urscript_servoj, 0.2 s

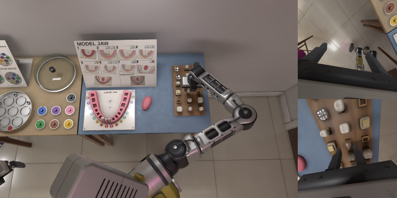R joints 63 105 -78 105 -87 75 -144, 277 -535 79, 0 0 -100, -59 -80 0, 33. L joints -24 125 26 97 121 -84 21, 414 375 260, 0 0 -100, 0 -100 0, 110. Torso joints 419. Base. Camera 60 -99 1207, 26 -19 -95, -61 -79 -1
servoj([1.0956, 1.8358, -1.3576, 1.8264, -1.5113, 1.3011, -2.5105]) # right
rq_move(178) # right
servoj([-0.4184, 2.1808, 0.4524, 1.6979, 2.1146, -1.4658, 0.3619]) # left
rq_move(0) # left
set_torso([0.419])
set_base([0.000, 0.000, 0.0000])

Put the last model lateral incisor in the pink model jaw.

servoj([1.0890, 1.8354, -1.3671, 1.8154, -1.5100, 1.2858, -2.5137]) # right
set_base([0.000, 0.000, -0.0001])
